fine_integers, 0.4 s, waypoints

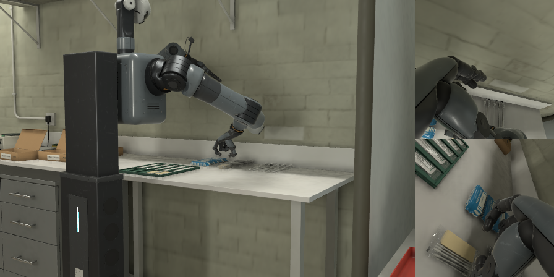R 613 -34 54, 22 8 -97, 3 100 9, 22, tips 17 20 107, 26 73 109, 6 44 75, -13 40 66. L 592 22 418, 7 -86 -51, -90 -28 35, 96, tips 17 13 122, 29 -106 123, 6 -107 125, -18 -107 121. Base. Camera -1078 -1300 308, 77 63 -8, 63 -78 0
61311,-3436,5426,631,29152,1262,2217,1716,1984,10737,2636,7310,10932,560,4393,7484,-1312,4036,6631,59183,2195,41778,18833,-11192,7313,9600,1685,1263,12196,2906,-10595,12350,560,-10687,12460,-1799,-10703,12098,0,0,0

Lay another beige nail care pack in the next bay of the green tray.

60319,-3920,1135,1301,31724,-178,2203,1709,1979,10733,2612,7324,10937,560,4338,7456,-1323,4035,6642,59151,2185,41790,18824,-11196,7313,9600,1683,1261,12196,2905,-10595,12350,560,-10686,12460,-1800,-10704,12098,3,-5,-1
